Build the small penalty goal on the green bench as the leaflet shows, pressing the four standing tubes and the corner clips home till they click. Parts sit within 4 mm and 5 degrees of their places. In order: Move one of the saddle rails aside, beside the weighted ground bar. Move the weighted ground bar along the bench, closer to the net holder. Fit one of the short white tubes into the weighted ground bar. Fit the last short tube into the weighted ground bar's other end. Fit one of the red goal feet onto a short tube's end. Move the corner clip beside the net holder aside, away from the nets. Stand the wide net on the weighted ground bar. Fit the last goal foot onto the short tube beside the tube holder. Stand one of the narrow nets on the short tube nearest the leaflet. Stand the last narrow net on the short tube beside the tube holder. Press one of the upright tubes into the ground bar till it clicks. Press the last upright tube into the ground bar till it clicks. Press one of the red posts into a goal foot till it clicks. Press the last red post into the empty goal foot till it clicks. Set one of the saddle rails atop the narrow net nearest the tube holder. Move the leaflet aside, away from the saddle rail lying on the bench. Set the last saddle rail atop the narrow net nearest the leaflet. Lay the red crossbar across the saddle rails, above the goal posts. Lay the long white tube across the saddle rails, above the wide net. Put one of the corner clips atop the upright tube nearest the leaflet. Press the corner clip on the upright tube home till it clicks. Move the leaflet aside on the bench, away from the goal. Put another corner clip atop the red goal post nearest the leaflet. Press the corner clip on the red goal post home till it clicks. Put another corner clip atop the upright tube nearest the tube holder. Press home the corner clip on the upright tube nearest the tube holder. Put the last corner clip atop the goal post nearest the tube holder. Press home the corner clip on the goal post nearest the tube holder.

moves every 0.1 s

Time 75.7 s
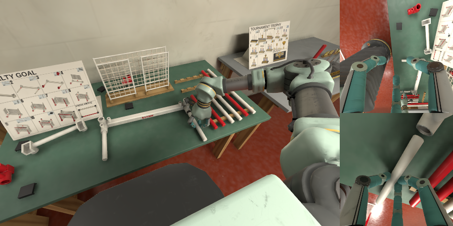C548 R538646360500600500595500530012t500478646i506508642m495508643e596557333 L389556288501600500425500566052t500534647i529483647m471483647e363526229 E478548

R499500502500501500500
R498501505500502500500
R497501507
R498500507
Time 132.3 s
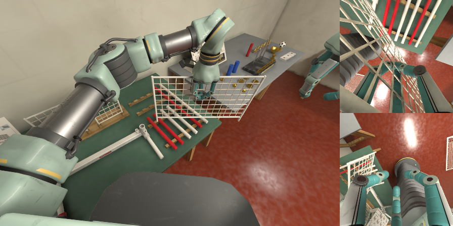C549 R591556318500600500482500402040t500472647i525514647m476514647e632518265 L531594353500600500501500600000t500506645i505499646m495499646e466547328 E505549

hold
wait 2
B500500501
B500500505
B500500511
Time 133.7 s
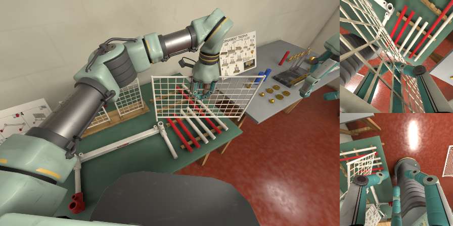C549 R591556318500600500482500402040t500472647i525514647m476514647e632518265 L531594353500600500501500600000t500506645i505499646m495499646e465547328 E505549

B500500561
B500501565
B500501570
B500500574
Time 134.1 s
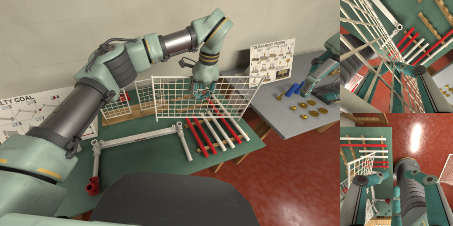C549 R591556318500600500482500402040t500472647i525514647m476514647e632518265 L531594353500600500501500600000t500506645i505499646m495499646e465547328 E505549

B501500577
B501501580
B500501582
B500500584
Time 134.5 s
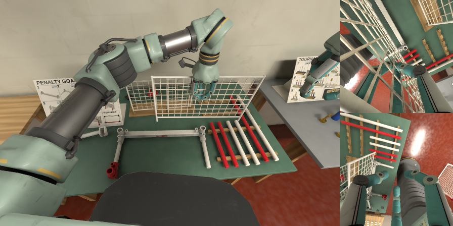C549 R591556318500600500482500402040t500472647i525514647m476514647e632518265 L531594353500600500501500600000t500506645i505499646m495499646e465547328 E505549

B500500586
B501501588
B501501589
B500500589
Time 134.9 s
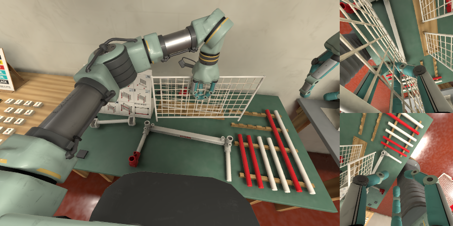C549 R591556318500600500482500402040t500472647i525514647m476514647e632518265 L531594353500600500501500600000t500506645i505499646m495499646e465547328 E505549

B500500589
B501501589
B501501588
B500501586
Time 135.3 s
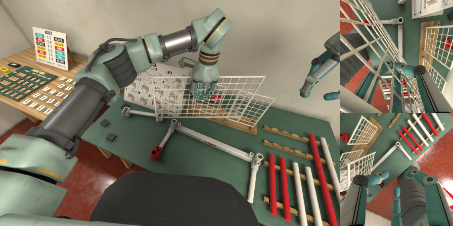C549 R591556318500600500482500402040t500472647i525514647m476514647e631518269 L531594353500600500501500600000t500506645i505499646m495499646e462547327 E505549

B500500584
B500500582
B500500580
L499498498 B501501577
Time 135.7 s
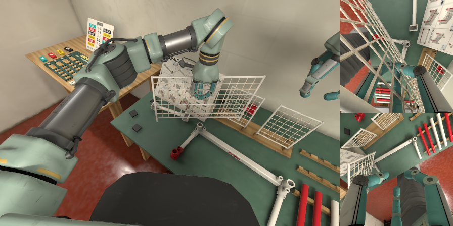C549 R591556318500600500482500402040t500472647i525514647m476514647e631518268 L531594353500600500501500600000t500506645i505499646m495499646e463547327 E505549

B501501574
B500501570
B500500566
B500500561
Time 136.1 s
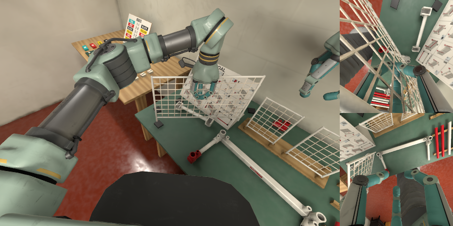C549 R591556318500600500482500402040t500472647i525514647m476514647e632518265 L531594353500600500501500600000t500506645i505499646m495499646e466547328 E505549

B500500556
B500501552
B501500547
B501500541
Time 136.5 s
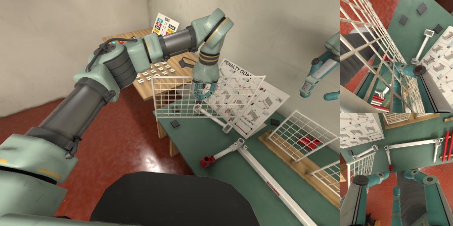C549 R591556318500600500482500402040t500472647i525514647m476514647e632518265 L531594353500600500501500600000t500506645i505499646m495499646e466547328 E505549

B500500535
B500501529
B500500523
B500500517
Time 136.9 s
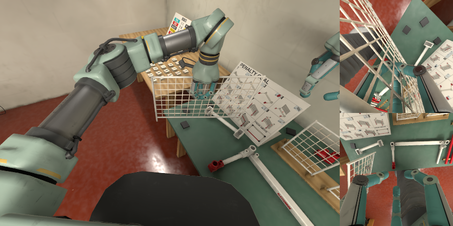C549 R591556318500600500482500402040t500472647i525514647m476514647e632518265 L531594353500600500501500600000t500506645i505499646m495499646e466547328 E505549

B500500511
hold
B503494501
B507487500
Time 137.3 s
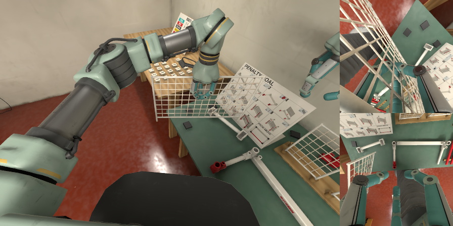C549 R591556318501600500482500402040t500472647i525514647m476514647e633518265 L531594353501600500501500600000t500506645i505499646m495499646e467547328 E505549

B509484500
L503500500500500501500 B506490500
hold
hold
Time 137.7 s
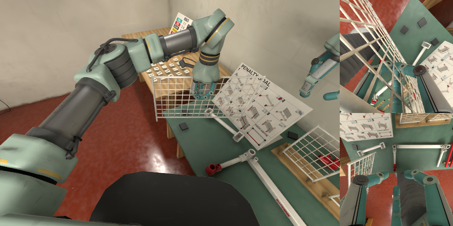C549 R591557318500600500481500402040t500472647i525514647m476514647e630518264 L531595353499600500501500600000t500506645i505499646m495499646e464547327 E505549

hold
hold
hold
hold
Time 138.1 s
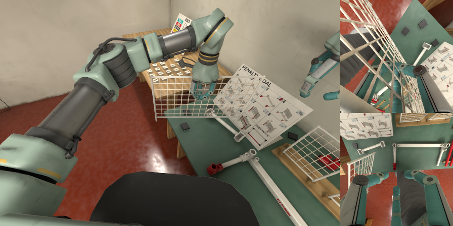C549 R591556318501600500482500402040t500472647i525514647m476514647e633518265 L531594353500600500501500600000t500506645i505499646m495499646e467547329 E505549

hold
hold
hold
hold
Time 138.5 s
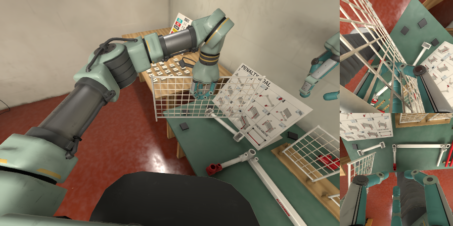C549 R591557318500600500481500402040t500472647i525514647m476514647e631518265 L531594353500600500501500600000t500506645i505499646m495499646e465547328 E505549

hold
hold
E488500
E464499
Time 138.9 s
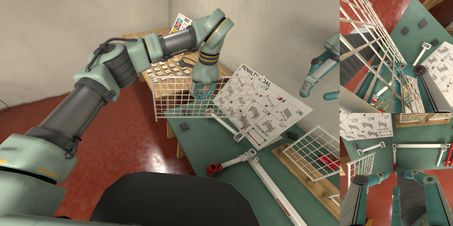C549 R590556318500600500482500402040t500472647i525514647m476514647e632518266 L530594353500600500500500600000t500506645i505499646m495499646e465547328 E504549

E432498
E399496
E371495
Li475512480m525513480 E352494
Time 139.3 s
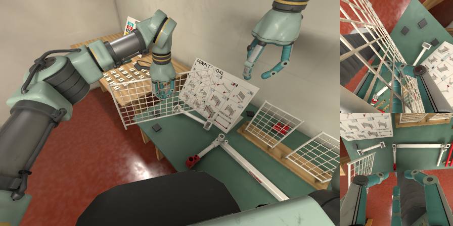C548 R562556340500600500510500401040t500472647i525514647m476514647e617518301 L495594356500600500473500596000t500506645i505499646m495499646e439547314 E488548

Lt500482488m525512480 E342494
Lt500483488i476511480m524512480 E342494
Lm524511480 E353495
Lt500484488i477510480 E373495
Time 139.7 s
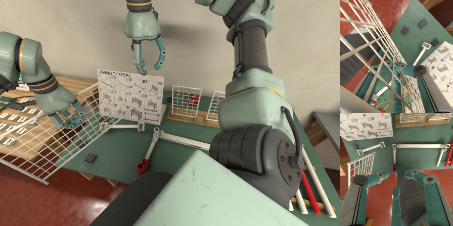C547 R474557352500600500574500433040t500472647i525514647m476514647e540519360 L412595319500600500415500553000t500506645i505499645m495499646e399548251 E446547

Lm523510480 E402496
Lt500485488i477509481m522509481 E437497
Lt500486488
Lt500487489i478508482m521508482
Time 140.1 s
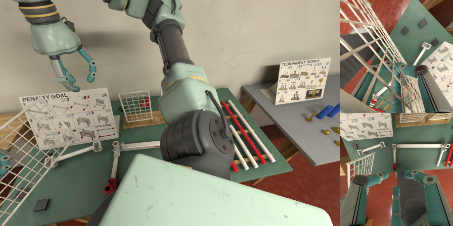C546 R434557336500600500592500462040t500472647i525514647m476514647e494519365 L387595284500600500402500522000t500506644i505498644m496499644e398548215 E427546

Lt500487489m521507482
Lt500488490i479507483m520507483
Li480506484m520506484
hold
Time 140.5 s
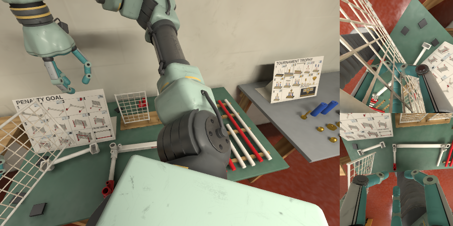C546 R433557335500600500593500463040t500472647i525514647m476514647e492519365 L386595283500600500402500520000t500507642i505498643m495498643e399548214 E426546

Rt500498500i501500500m499501500 Lt500486491i479508484m521508484
R503503506501496500500t500497500i502501500m497501500 Li478509484m522509484
R506510517501492500500 Lt500485491i478510484m522510484
R509520534502485501500 Lt500484491i477510484m523511484
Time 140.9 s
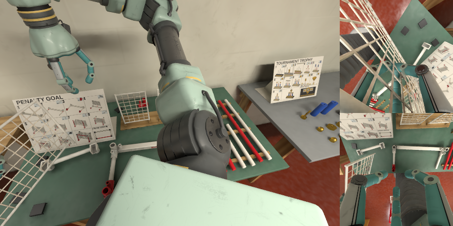C546 R433559337500600501594500467045t500469647i526515647m474515647e494520366 L387595283500600500402500520000t500506643i505498643m495498643e399548214 E426546

R512528548503479501500 Li477511484m523511483
R515534557504474501500 Lt500483490i476511483
R516537561505472501500 Lm524512482
R516538561505471501500 Li476511482
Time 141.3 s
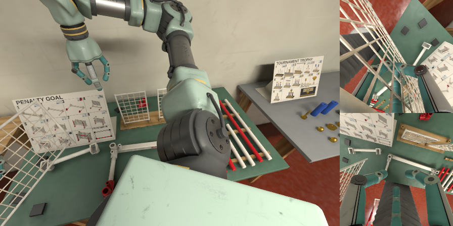C546 R437570356498600504600502495046t500469647i527515647m473515647e505529370 L387595283500600500402500520000t500506644i505499644m495499644e399548214 E426546

R516539561506471500500 Lt500483490i476512482
R515541560506471499500
R515542560506471499500 Lt500482489i475512481m524512481
R515543559506471499500 Lm525513481
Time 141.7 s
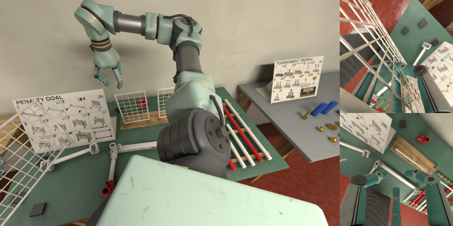C546 R442585378496600509595501530046t500469647i527515647m473515647e514538373 L386595282500600500402500520000t500506645i506499645m496499645e398548214 E426546

R516544559506471498500 Lt500481489
R516544558507472498500 Li474513481
R515544558507472498500
R515544557507472498500 Lt500481488i474513480
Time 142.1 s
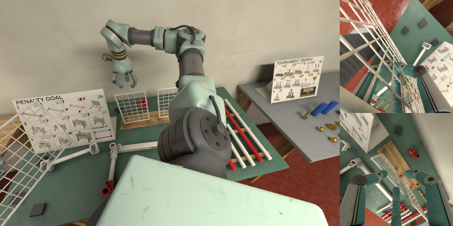C546 R448604402494599515577495564046t500469647i527515647m473515647e519545373 L386595282500600500402500520000t500506646i506499646m496499646e398548213 E426546

R515544558506471498500
R515544557506471498500
R514545556506471499500
R512548551507472499500
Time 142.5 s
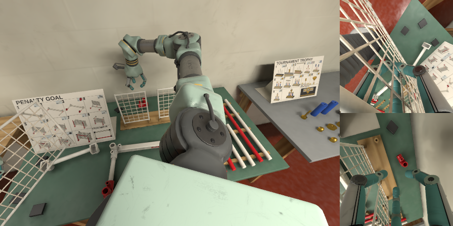C546 R452618421492598518554489584046t500469647i527515647m473515647e518549373 L386595282500600500402500520000t500506646i506499646m496499646e398548213 E426546

R511551546507472498500
R509555538508472498500
R507557531508473497500
R505554522507476498500
